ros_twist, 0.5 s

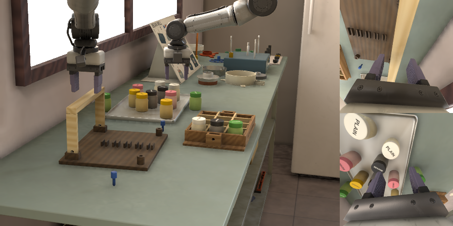R 243 -268 111, 0 0 -100, -83 -56 0, 58. L 198 310 179, 0 0 -100, 93 36 0, 55. Base. Camera -806 1523 539, 50 -83 -27, -85 -52 2

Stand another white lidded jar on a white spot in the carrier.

right_twist: {linear: {x: 0.056, y: -0.069, z: -0.030}, angular: {x: 0.01, y: 0.00, z: -0.09}}
right_gripper: {position: 0.058}
left_twist: {linear: {x: 0.000, y: 0.000, z: 0.000}, angular: {x: 0.00, y: 0.00, z: 0.00}}
left_gripper: {position: 0.055}
cmd_vel: {linear: {x: 0.000, y: 0.000}, angular: {z: 0.000}}
